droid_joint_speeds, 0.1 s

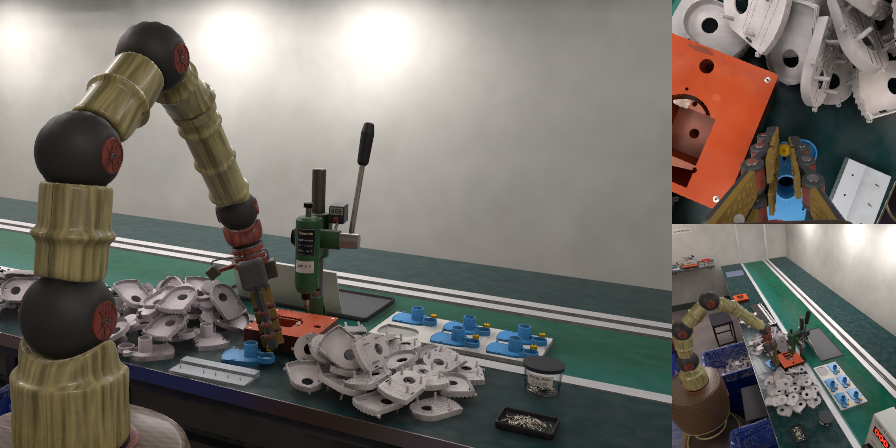R joints -6 9 35 96 -24 37 86, 582 -4 49, 12 -23 -97, -87 -49 1, 11. Torso joints 72. Base. Camera -725 -763 596, 89 42 -20, 43 -90 3

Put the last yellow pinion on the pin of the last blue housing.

[-0.01, -0.02, 0.04, 0.02, -0.08, -0.06, 0.08, 0.80, 0.000, 0.000, 0.000, 0.00]
